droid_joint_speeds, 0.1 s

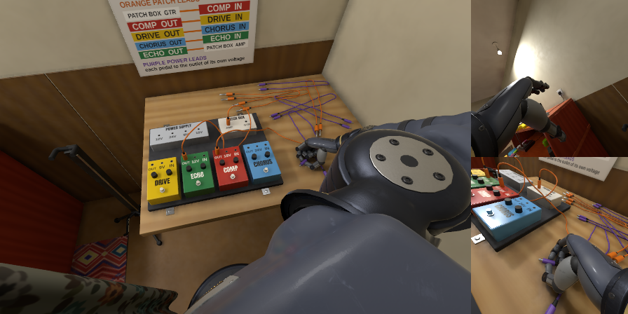R joints 84 117 -136 104 -15 22 107, 236 -488 -4, 5 44 -90, 99 -11 0, 1, tips 18 34 106, 18 57 108, 6 44 74, -10 40 66, -21 39 60. L joints -5 41 1 139 -11 -40 49, 521 285 298, 87 0 -50, -50 0 -87, 96, tips 15 12 123, 21 -106 124, 4 -106 125, -13 -107 122, -28 -104 102. Torso joints 725. Base. Head -42 55. Camera 103 -48 605, 42 -39 -82, -67 -74 0

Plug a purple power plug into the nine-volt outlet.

[0.00, 0.00, 0.00, 0.00, 0.00, 0.00, 0.00, 1.00, 0.007, -0.003, -0.014, 0.005, -0.003, -0.013, 0.001, -0.003, -0.017, 0.000, 0.000, -0.015, -0.005, 0.002, -0.020, 0.00, 0.00, 0.00, 0.00, 0.00, 0.00, 0.00, 0.00, 0.000, 0.000, 0.000, 0.000, 0.000, 0.000, 0.000, 0.000, 0.000, 0.000, 0.000, 0.000, 0.000, 0.000, 0.000, 0.000, 0.000, 0.000, 0.00, 0.00, 0.00]
